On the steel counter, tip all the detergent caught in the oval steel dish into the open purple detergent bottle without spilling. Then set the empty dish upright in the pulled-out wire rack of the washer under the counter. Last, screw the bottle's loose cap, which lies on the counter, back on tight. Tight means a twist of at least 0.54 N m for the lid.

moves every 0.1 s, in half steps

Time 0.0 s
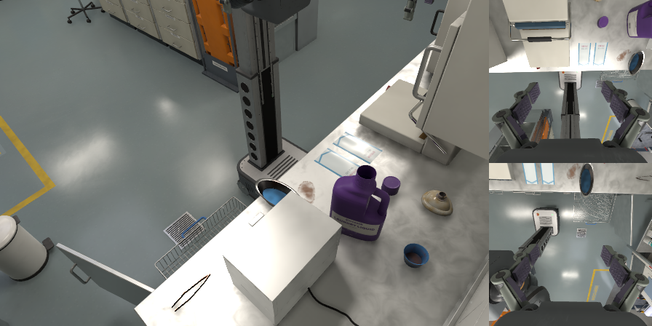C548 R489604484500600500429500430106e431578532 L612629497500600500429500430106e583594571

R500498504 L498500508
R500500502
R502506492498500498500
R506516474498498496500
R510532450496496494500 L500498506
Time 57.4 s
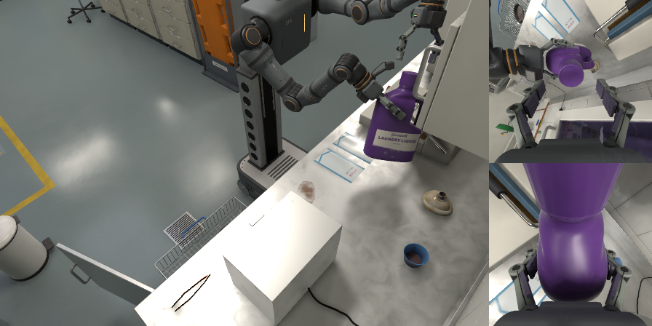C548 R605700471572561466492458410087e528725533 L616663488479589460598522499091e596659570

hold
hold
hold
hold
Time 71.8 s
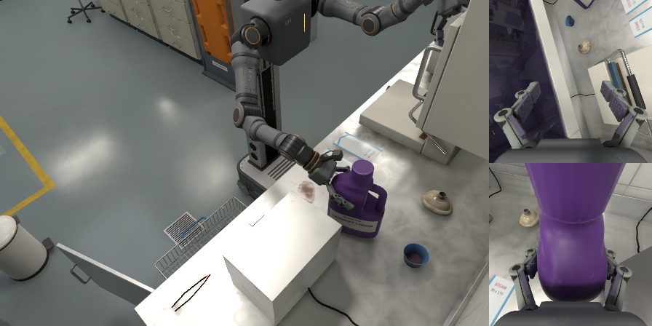C548 R559716403575552459452499412087e479711495 L644656493498568427472570566104e609676578

R498502504
R498506504
R500508504
R500508504
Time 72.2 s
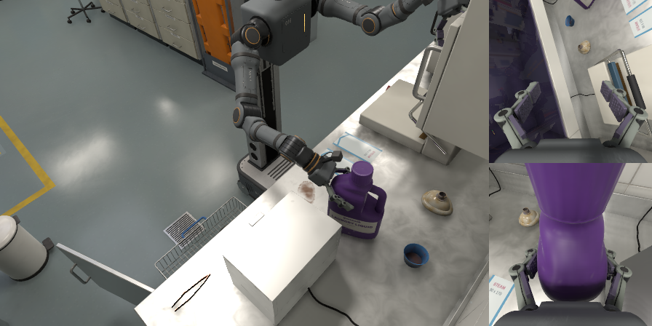C548 R559717403575552459452499412087e479712496 L644656493498568427472570566104e609676578

R500508504
R500508504
R500508504
R500508504
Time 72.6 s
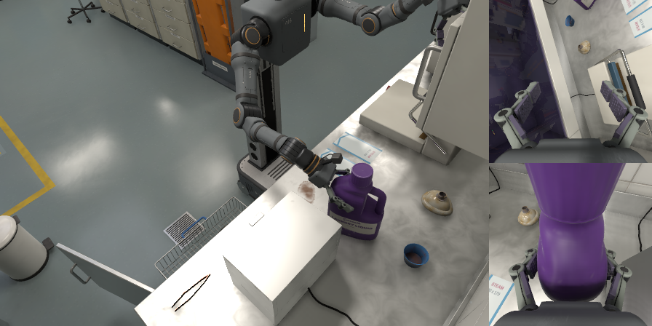C548 R559719403575552459452499412087e479712496 L644656493498568427472570566104e609676578

R498508504500500500519
R500496504500500500500
hold
hold
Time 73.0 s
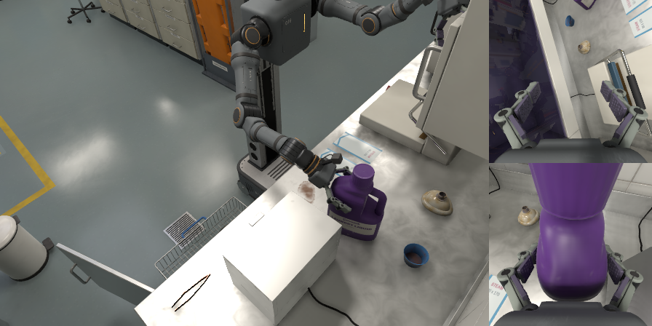C548 R559719403575552459452499412105e479712496 L644656494498568427472570566104e609676578

hold
hold
hold
R496490506
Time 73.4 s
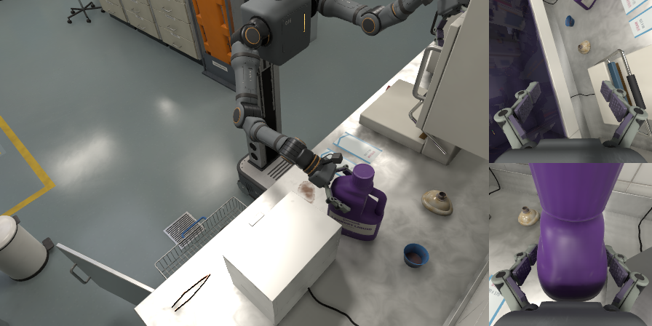C548 R559719403575552459452499412106e479712496 L644655494498568427472570566104e609676578

R492484506
R486470510
R480456514
R470438520
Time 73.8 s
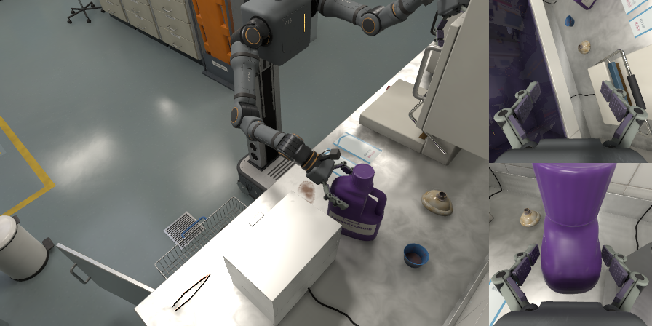C548 R557714404575552459452499412106e477712496 L644656493498568427472570566104e609676578

R460428526
R448418530502500498500
R438416537
R430412541
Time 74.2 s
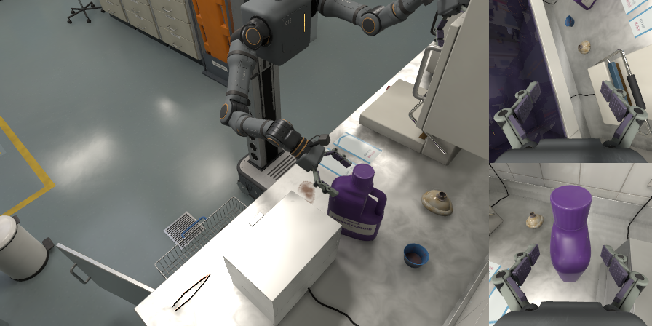C548 R549703408575551459452500412106e468708495 L644656494498568427472570566104e609676578

R426412545500500500500
R428416543
R434426541
R450442532
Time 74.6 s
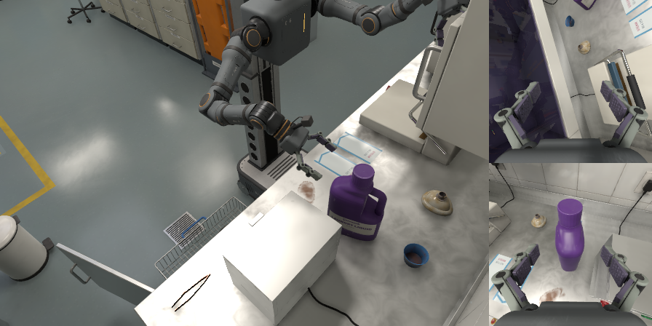C548 R538690414575551458451500413106e451697496 L644655494498568427472570566104e609676578

R464458526
R480474516
hold
hold
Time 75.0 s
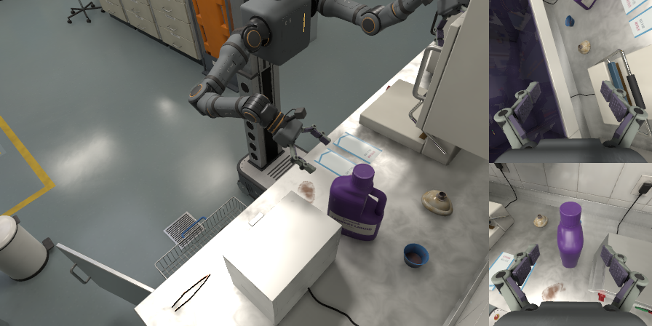C548 R535686416575552459452500412106e444689497 L644656494498568427472570566104e609676578

hold
hold
hold
hold
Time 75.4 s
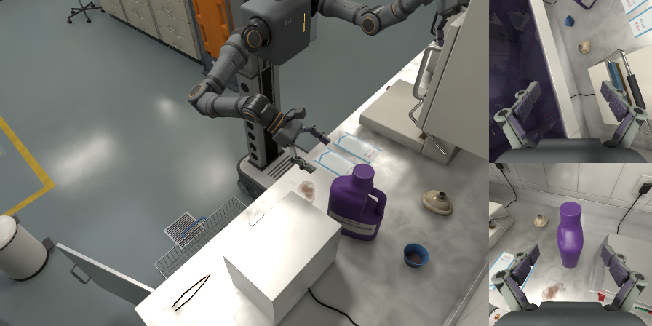C548 R535686416575551459452500412106e444689497 L644655494498568427472570566104e609676578

R496498506
hold
R496498506
hold
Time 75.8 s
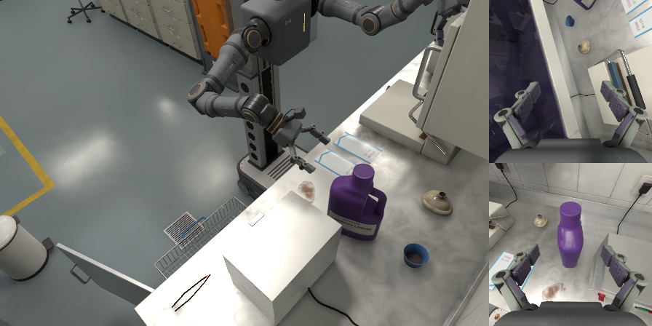C548 R535686416575551459452500412106e443688497 L644656494498568427472570566104e609676578

hold
hold
hold
hold
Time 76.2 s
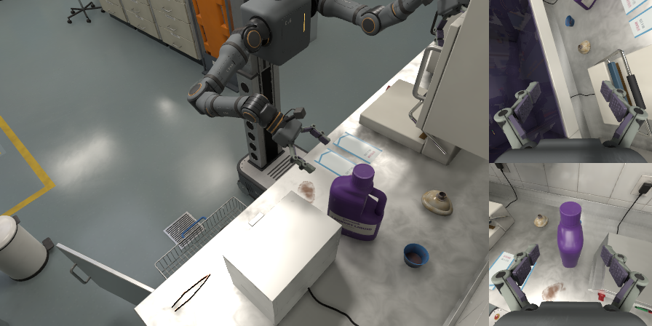C548 R535686416575551459452500412106e443688498 L644656494498568427472570566104e609676578

hold
hold
hold
hold
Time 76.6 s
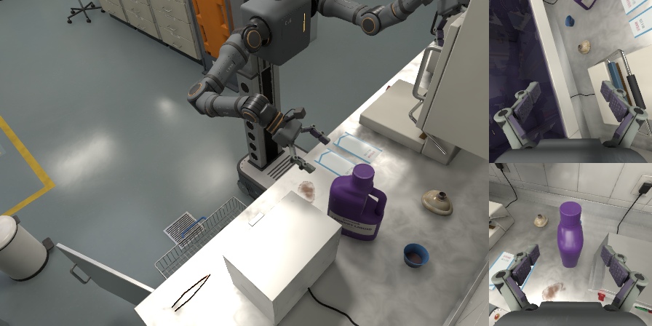C548 R535686416575551459452500412106e443688498 L644656494498568427472570566104e609676578

hold
hold
hold
hold
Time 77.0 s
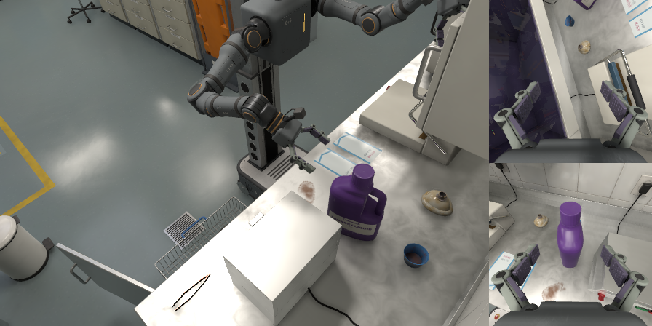C548 R535686416575551459452500412106e443688498 L644656494498568427472570566104e609676578

hold
hold
hold
hold
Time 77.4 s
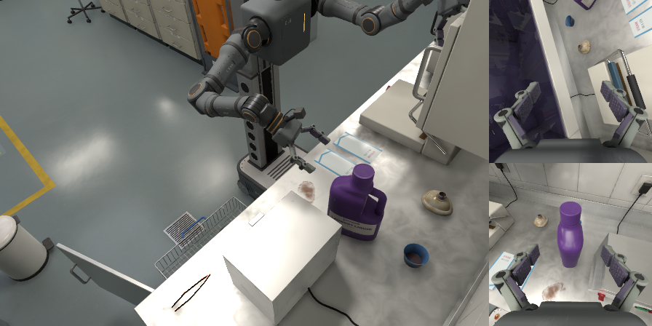C548 R535686416575551459452500412106e443688498 L644656494498568427472570566104e609676578

done
